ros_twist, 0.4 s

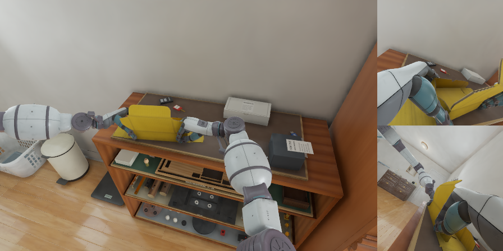R 791 -120 49, 0 69 -73, -1 73 69, 0, tips 22 38 156, 27 52 151, 9 54 93. L 816 84 43, 5 -88 -48, -100 -3 -6, 109, tips 21 12 152, 29 -120 156, 5 -115 155. Base. Camera 193 -401 715, 69 26 -68, 32 -95 -5

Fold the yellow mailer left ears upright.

right_twist: {linear: {x: 0.105, y: -0.112, z: 0.085}, angular: {x: 0.00, y: 0.00, z: 0.00}}
right_gripper: {position: 0.000}
right_thumb: {thumb_x: 0.008, thumb_y: 0.061, thumb_z: -0.027}
right_index: {index_x: 0.011, index_y: -0.059, index_z: -0.026}
right_middle: {middle_x: 0.002, middle_y: 0.000, middle_z: -0.007}
left_twist: {linear: {x: 0.000, y: 0.000, z: 0.000}, angular: {x: 0.00, y: 0.00, z: 0.00}}
left_gripper: {position: 0.078}
left_thumb: {thumb_x: 0.000, thumb_y: 0.000, thumb_z: 0.000}
left_index: {index_x: 0.000, index_y: 0.000, index_z: 0.000}
left_middle: {middle_x: 0.000, middle_y: 0.000, middle_z: 0.000}
cmd_vel: {linear: {x: 0.000, y: 0.000}, angular: {z: 0.003}}
